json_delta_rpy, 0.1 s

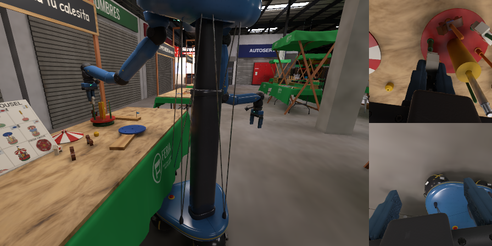R 42 -562 771, 0 0 -100, -98 18 0, 94. L 512 617 970, 0 0 -100, 54 -84 0, 16. Base. Camera -927 484 1168, 88 -38 -28, -40 -92 1

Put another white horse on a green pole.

{"left": {"position": {"x": -0.8, "y": 0.0, "z": -3.3}, "grip": 0.00}}
